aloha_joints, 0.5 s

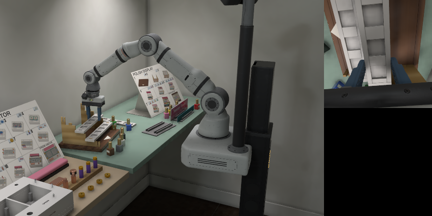R joints 2 48 78 0 54 -97, 704 -30 104, 0 -1 -100, 100 9 0, 47. Torso joints 522. Camera -242 1734 807, 29 -90 -31, -95 -31 1
[0.044, 0.837, 1.357, -0.009, 0.947, -1.695, 0.43, 0.522]

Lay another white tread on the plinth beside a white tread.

[0.044, 0.845, 1.357, -0.005, 0.941, -1.698, 0.35, 0.522]
